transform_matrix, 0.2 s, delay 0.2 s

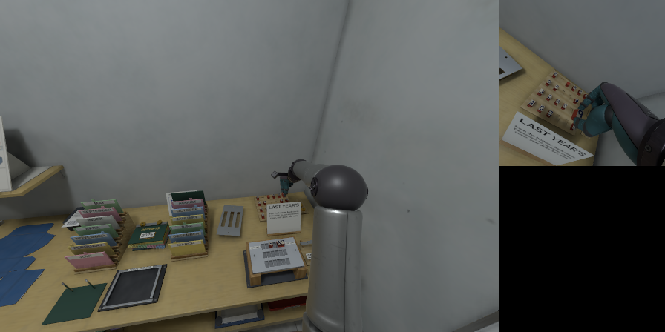R 683 -84 192, -8 -1 -100, 99 8 -8, 6, tips 15 32 124, 16 60 125, 7 45 63, -10 42 56, -22 42 51. Base. Camera 32 147 785, 84 -6 -54, -7 -100 0
matrix: -0.081 0.993 -0.082 0.683 0.997 0.080 -0.009 -0.084 -0.003 -0.082 -0.997 0.192; gripper: 0.006; thumb: 0.015 0.032 0.124; index: 0.016 0.060 0.125; middle: 0.007 0.045 0.063; ring: -0.010 0.042 0.056; little: -0.022 0.042 0.051
base: 0.000 0.000 0.000

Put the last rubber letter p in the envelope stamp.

matrix: -0.071 0.993 -0.091 0.579 0.997 0.071 -0.009 -0.039 -0.002 -0.091 -0.996 0.228; gripper: 0.000; thumb: 0.017 0.043 0.120; index: 0.018 0.048 0.121; ring: -0.010 0.044 0.055; little: -0.021 0.042 0.051
